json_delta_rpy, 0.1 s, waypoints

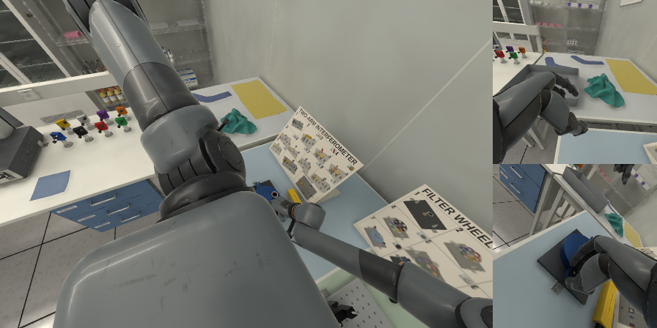R 305 252 56, -1 0 -100, -20 98 0, 24, tips 17 26 124, 25 67 125, 6 67 124, -13 40 64. L 218 647 224, 61 22 -76, 34 -94 -1, 37, tips 17 -9 124, 27 -83 125, 6 -44 75, -13 -40 66. Base. Head 66 53. Camera 82 69 760, 25 55 -79, 91 -41 0

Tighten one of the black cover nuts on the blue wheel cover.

{"right": {"position": {"x": 1.2, "y": -1.1, "z": 0.9}, "rotation": {"roll": 0.1, "pitch": 0.2, "yaw": 5.0}, "thumb": {"thumb_x": 0.1, "thumb_y": 1.3, "thumb_z": 0.0}, "index": {"index_x": -0.1, "index_y": 0.1, "index_z": 0.0}, "middle": {"middle_x": 0.0, "middle_y": 0.3, "middle_z": 0.0}, "ring": {"ring_x": 0.0, "ring_y": -0.1, "ring_z": 2.3}}, "left": {"position": {"x": -0.4, "y": -0.5, "z": 0.8}, "rotation": {"roll": 0.0, "pitch": 0.1, "yaw": -0.6}, "thumb": {"thumb_x": -0.1, "thumb_y": -0.1, "thumb_z": 0.0}, "index": {"index_x": 0.4, "index_y": -0.5, "index_z": 0.0}, "middle": {"middle_x": 0.0, "middle_y": 0.0, "middle_z": 0.1}, "ring": {"ring_x": -0.3, "ring_y": -0.6, "ring_z": -0.6}}, "head": {"pan": -0.5, "tilt": 0.0}}
